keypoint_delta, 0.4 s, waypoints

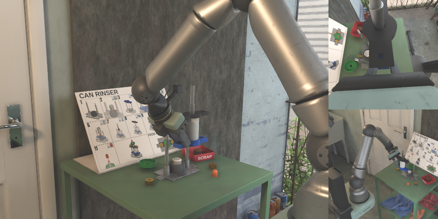R 55 307 995, 47 77 43, 68 0 -73, 32. Camera 450, 0 20 98, 100 -1 0

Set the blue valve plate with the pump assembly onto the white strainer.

R461457567507499495494500509
